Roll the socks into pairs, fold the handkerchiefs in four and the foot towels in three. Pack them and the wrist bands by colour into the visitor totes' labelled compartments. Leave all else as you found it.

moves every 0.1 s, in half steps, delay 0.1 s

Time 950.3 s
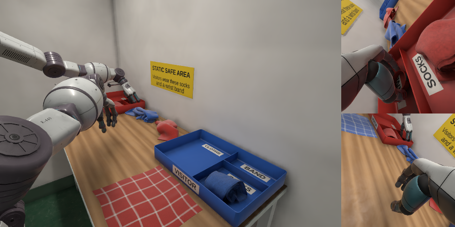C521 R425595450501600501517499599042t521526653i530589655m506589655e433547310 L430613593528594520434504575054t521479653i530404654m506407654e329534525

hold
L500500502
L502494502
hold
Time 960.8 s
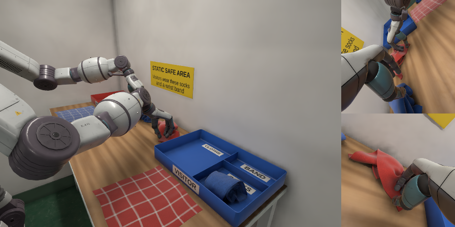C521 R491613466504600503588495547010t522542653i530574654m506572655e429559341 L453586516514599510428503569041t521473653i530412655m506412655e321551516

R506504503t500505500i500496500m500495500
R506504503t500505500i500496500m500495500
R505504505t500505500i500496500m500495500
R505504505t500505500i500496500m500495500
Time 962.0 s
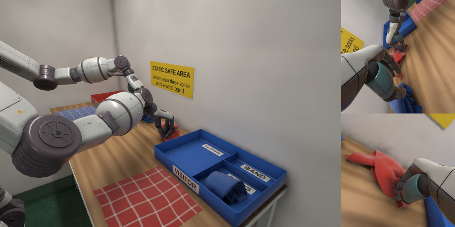C521 R493614467504600503588495547000t521554654i531564655m506559653e429559343 L453586516514599510428503569041t521473653i530412655m506412655e321551516

hold
Rm501493496
hold
R500500500 L500498502
R500494500
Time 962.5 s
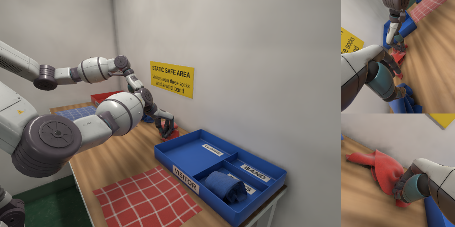C521 R493614467504600503588495547000t522555653i532564655m506557652e429559343 L453586516514599510428503569041t521473653i530412655m506412655e321551516

R498484500
R496474498
R493464495500498500500
R487464490500496500500
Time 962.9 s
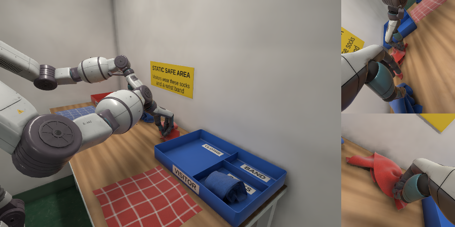C521 R492609466504600503588495547000t522555653i532564655m507556652e430558341 L453586517514599510428503569041t521473653i530412655m506412655e321551516

R484464486500494500500 L500500498
R480468483500494500500
R478468483500492500500
R482474486
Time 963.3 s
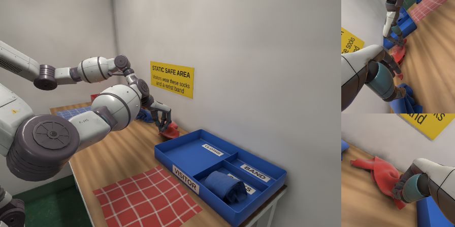C521 R488601463505600503586494551000t522555653i532564655m507556652e431556336 L453586516514599510428503569041t521473653i530412655m506412655e321551516

R489482491500496502500
R492490497
hold
hold
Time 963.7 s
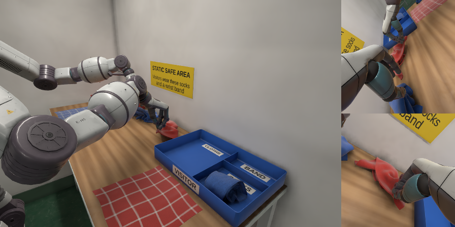C521 R486599462504600503585495553000t522555653i532564655m507556652e432556334 L453586516514599510428503569041t521473653i530412655m506412655e321551516

hold
hold
hold
R500504498
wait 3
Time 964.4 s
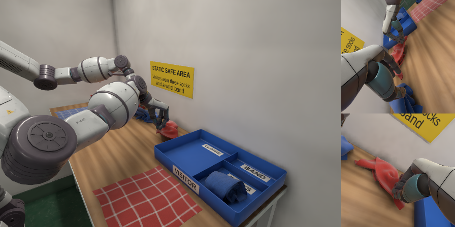C521 R486599462504600503585495553000t522555653i532564655m507556652e431556334 L453586516514599510428503569041t521473653i530412655m506412655e321551516

R493488495500496498500
R485476490500490496500e509486477
R480466483502488496500 L500500500
R476460481502486498500
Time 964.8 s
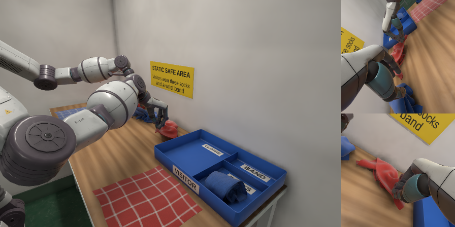C521 R485596461506600504582493557000t522555653i532564655m507556652e433554330 L453586516514599510428503569041t521473653i530412655m506412655e321551516

R472456479502484498500
R470452480502482496500
R469454476502482496500
R465458474504482498500
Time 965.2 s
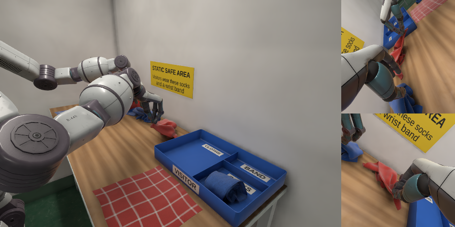C521 R479586456509599506575489566000t522555653i532564655m507556652e434550321 L453586516514599510428503569041t521473653i530412655m506412655e321551516

R463460471504482498500
R461462469504482498500
R461464469502482498500e506470448
R461466471502482498500
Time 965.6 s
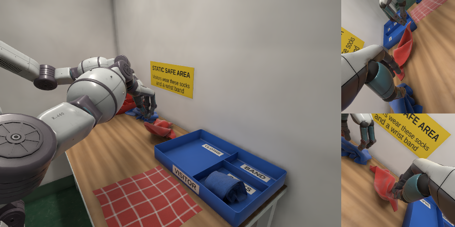C521 R471578450510599510565486574000t522555653i533564655m507556652e434545310 L453586516514599510428503569041t521473653i530412655m506412655e321551516

R465468474504484498500
R469472476504486500500
R476478481502490500500t499496500i497500499m499508502
R483484488500492500500
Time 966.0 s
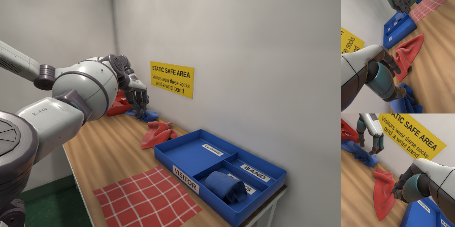C521 R464572445510599514557483581000t522555653i532565655m507556652e434540302 L453586516514599510428503569041t521473653i530412655m506412655e321551516

R491492493500496500500
Rt500508497i499492497m500502501
Rt502512496i500492497m500498499
Rt501506498i500495499m500499500
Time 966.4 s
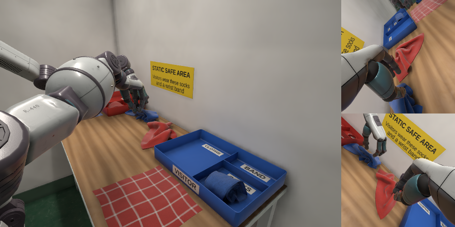C521 R462570444510598514555482582000t520552653i530565655m506563654e434539300 L453586516514599510428503569041t521473653i530412655m506412655e321551516

Rt501501499i500498499m500501500
Ri500499499
Ri500499499
R502498502t501503499i500498499m500499500
Rm500499500
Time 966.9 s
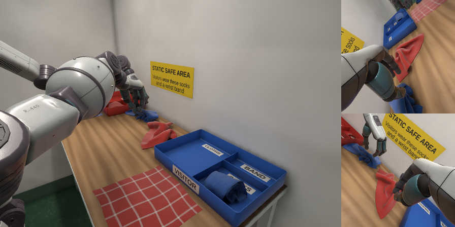C521 R462570444510598514555483582000t520551652i530565654m506564654e434539301 L453586516514599510428503569041t521473653i530412655m506412655e321551516

hold
Ri500498500
hold
R502510500500498502500t501500500i500501500m500502501 L510496497500504498500t500502501i500498500m500498500
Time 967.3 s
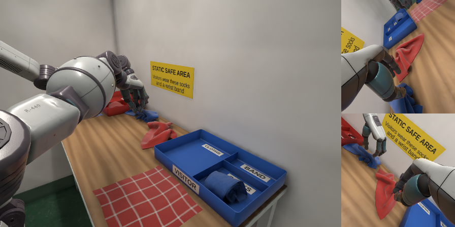C521 R462570444510598514555483582000t520551652i531565655m506563654e434539301 L453586516514599510428503569041t521473653i530412655m506412655e321551516

R510526503496492503500t500489501i500511501m500513501 L527496493502508500500
R517546508494486503500t501479501i501520501m500520502 L548502486502512502500t500501500
R525560511491482505500t500476500i500523500m500522500 L563512479502516504500
R527572513489480507500m500515499 L571518478502520504500
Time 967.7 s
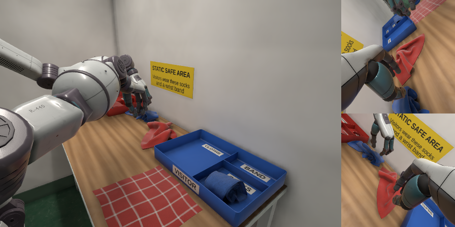C521 R465578445507599510547488587030t521533653i531584656m506582655e435539303 L461586514514599510434502575044t521474653i530410655m506410655e331548513

R529572514489478507500m500508499 L575518477502522504500
R525576513491480507500t501498500i499502499 L573522477502520504500
R521578513493484505500 L567534478502518504500
R515576512494488503500 L555544482502514504500
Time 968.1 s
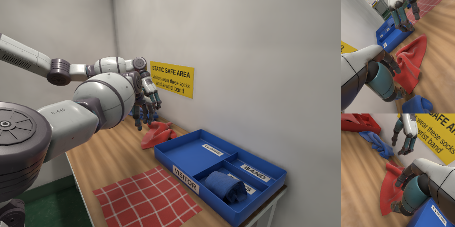C521 R470594448501600503535497594045t521525653i530591654m506590654e437541310 L477592509512599508446499584044t521474653i530410655m506410655e351540505

R511568511496492502500 L542548489500510504500
R507554509498496500500e498512520 L531544494500506502500
R503544506498498500500 L521536496500504502500
R502526504 L512522497
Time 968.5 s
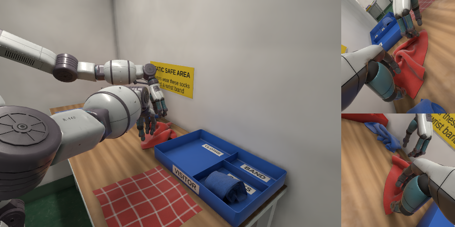C521 R472606450500600501531500595045t521525653i530591654m506590654e437544314 L484601507509599506451499587044t521474653i530410655m506410655e364534496

R500512502 L506510499502502500500
hold
hold
L498500502
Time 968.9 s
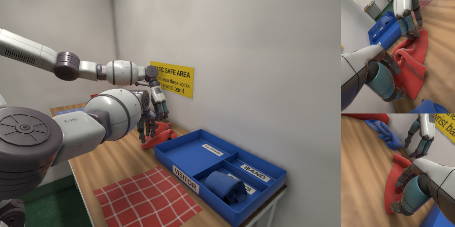C521 R472608450500600501531500595045t521525653i530591654m506590654e436544315 L484602507509599507452498588044t521474653i530410655m506410655e366532495

hold
hold
R498500498
hold
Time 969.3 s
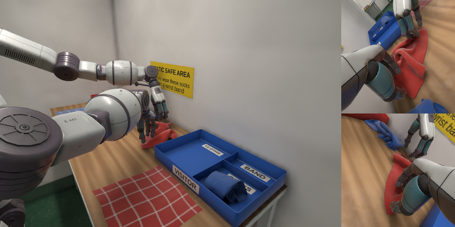C521 R472608450500600501531500595045t521525653i530591654m506590654e436544314 L484602507509599507452498588044t521474653i530410655m506410655e366533495

hold
hold
R500502502 L500506500
R502506502 L500512500
R502508502 L500518498
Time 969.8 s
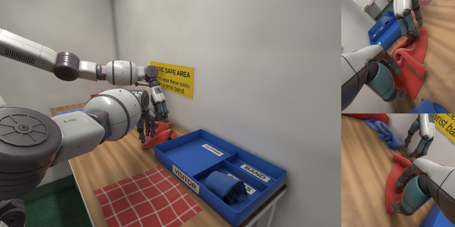C521 R471608450500600501531499595045t521525653i530591654m506590654e436545315 L484603507509599507452498588044t521474653i530410655m506410655e366533495

R502510502498500500500 L500522498
R502510502 L500524496
R502510502 L500524496498498502500
R502510502 L500524498
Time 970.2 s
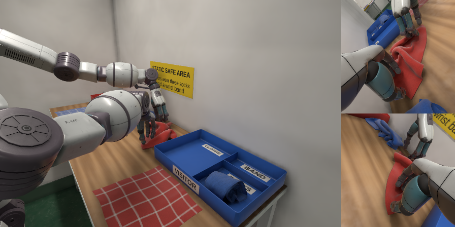C521 R472610451500600500531500595045t521525653i530591654m506590654e436545316 L484608506509599507452499587044t521474653i530410655m506410655e368533493

R500510502 L500522498
R500510500 L500518498
R500506500 L500512498
hold
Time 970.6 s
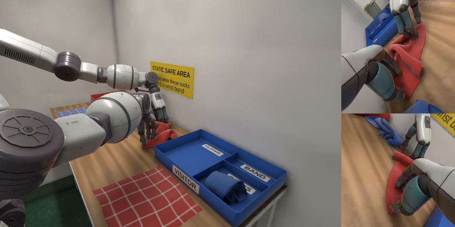C521 R472612451500600500531500595045t521525653i530591654m506590654e436546316 L484612506509599506451499587044t521474653i530410655m506410655e369532491

hold
L500502500
hold
hold
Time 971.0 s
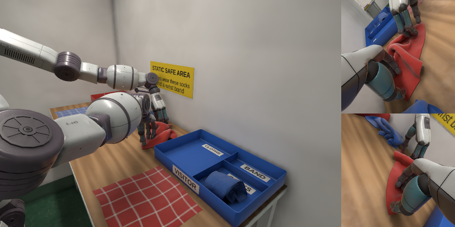C521 R472612451500600500531500595045t521525653i530591654m506590654e436546316 L484612506509599506451499587044t521474653i530410655m506410655e370532490

hold
hold
L498502500
L498504498
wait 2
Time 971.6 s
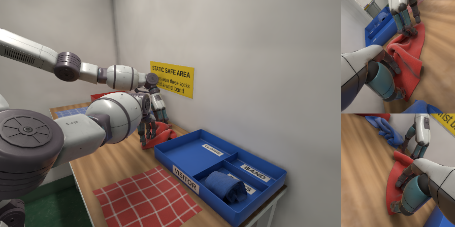C521 R472612451500600500531500595045t521525653i530591654m506590654e436546316 L484613506509599506451499587044t521474653i530410655m506410655e369532490

hold
R500502500 Lm500499499
R500504500 L500504500
R500506500 L500506500
R500508500 L500506500
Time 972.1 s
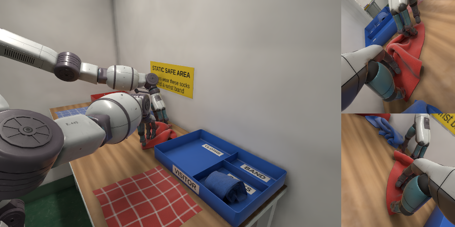C521 R472613451500600500531500595045t521525653i530591654m506590654e435546316 L484613506509599506451499587044t521474653i530410655m506409654e370532490

R500508500 L500506500
R500506502 L500506502m500500501
R500506502 L500506502
R500508500
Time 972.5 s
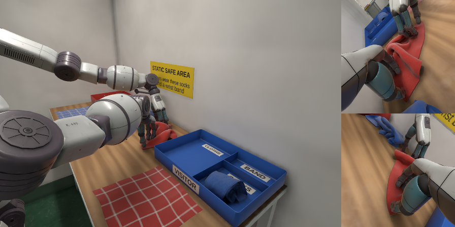C521 R472614451500600500531500595045t521525653i530591654m506590654e435547317 L484614505509599506451499587044t521474653i530410655m506409654e370532490

Ri500500501
Rm500501501 Li500499500
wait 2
Rt500502500i500496500m500498500 L502506502t500497500i500503500m500503500
Rt500504500i500494500m500495500 Lt500495500i500505500m500505500
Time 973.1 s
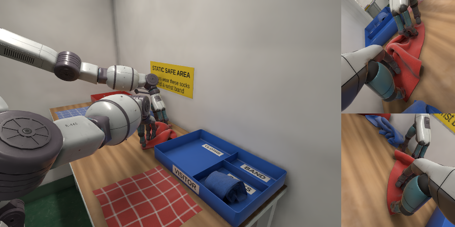C521 R472614451500600500531500595044t521526653i530590655m506590655e435547316 L484614505509599505451500587043t521474653i530410654m506410654e371532489

Ri500494500m500495500 Lm500505500
R502504500t500504500i500494500m500495500 L500506504t500496500i500505500m500505500
Rt500504500i500494499m500495500 Lt500496500i500505500m500505500
R502506500i500493499m500495500 Lt500496500i500505500m500505500
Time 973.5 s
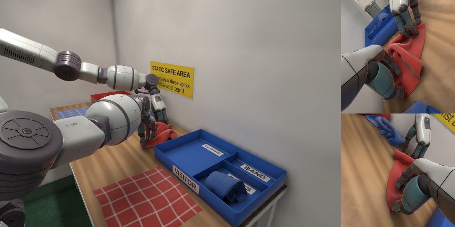C521 R472614451500600500531500595033t521530653i530583655m506583654e435547317 L484614505509599505451500587032t522468653i530416655m506416654e371532489

Rt500504500i500494500m500495500 Lt500496500i500505500m500505500
Rt500504500m500495500 Lt500496500i500505500m500505500
Rt500504500i500496500m500495500 Lt500496500i500505500m500505500
Rt500505500i500494500m500495500 Lt500496500i500505500m500505500
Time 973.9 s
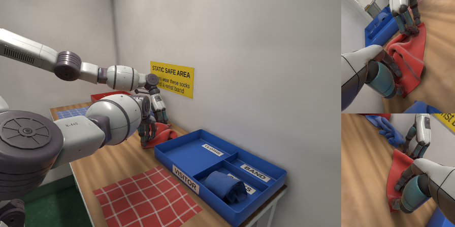C521 R472614451500600500531500595023t521533653i530577655m506577654e435547317 L484614505509599505451500587021t522463653i529421655m506423654e371531489

Rt500505500m500495500 L500508504t500496500i500505500m500505500
Rt500505500i500495500m500495500 Lt500496500i500506500m500505500
Rt500505500i500494500m500495500 Lt500495500i500506500m500505500
R500508500t500505500i500494500m500495500 Lt500495500i500506500m500505500
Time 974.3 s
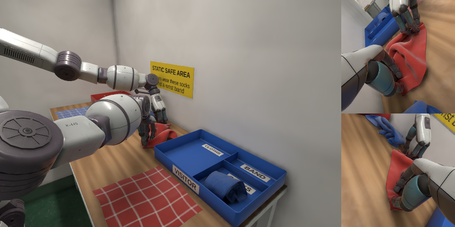C521 R472614451500600500531500595011t521539653i530570655m506571654e435547317 L484614505509599505451500587010t522458653i529427655m506429654e371531489

Rt500505500i500494500m500495500 Lt500495500i500506500m500505500
Rt500506500i500493499m500495500 Lt500495500i500507500m500505500
Rt500506500i500493499m500495500 Lt500494500m500505500
Rt500503500m500495500 L500508504t499493500i501502499m500506500
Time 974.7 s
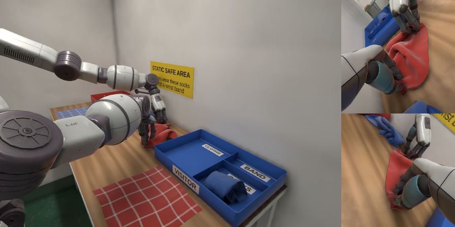C521 R472614451500600500531500595003t521542654i530565655m505565655e435547317 L484614505509599505451500587003t522456654i529431656m505434655e371531489

Rt501508498m500498499 Lt500493498i500507498m500502499
R500506498t502521494i499487495m501494497 Lt501480493i500517494m501507496
Rt503532488i499480491m501491495 Lt503469487i499525491m501511494
R502508500t504536485i499477489m501489494 Lt503463485i498527489m501513494
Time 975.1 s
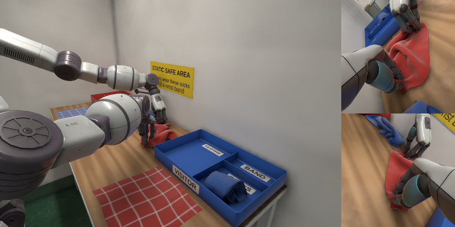C521 R472614451500600500531500595000t521543654i528563655m506563654e435547316 L484614505509599505451499587000t522455654i529434656m505436655e371531489

L500506504t504463484
R502506500
L500506502i498525489
hold
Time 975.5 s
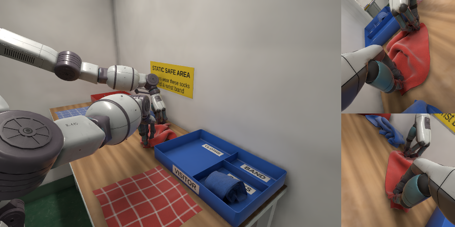C521 R472614451500600500531500595000t521544654i529563655m505562654e435547317 L484614505509599506451499587000t521455655i531437655m505438654e371531489

L498508502
hold
L500508502
R502508500
L500510502
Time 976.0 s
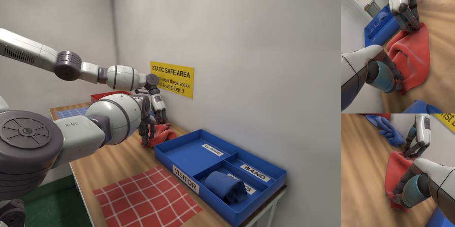C521 R472614451500600500531500595000t521544654i529563655m505562654e435547317 L484614506509599506451499587000t521455655i531437655m505438654e371531489

hold
L500508502
R500510500
hold
R502508500 L500510502
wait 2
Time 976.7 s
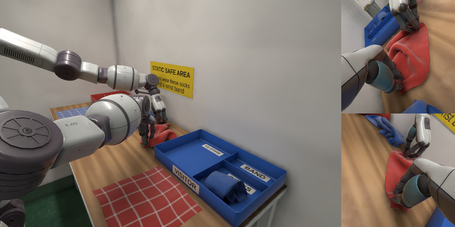C521 R472614451500600500531500595000t521544654i529563655m505562654e435547317 L484614505509599506451499587000t521455655i531437655m505438654e371531489

L500508502
hold
R500506500
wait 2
R502496500 L498494502
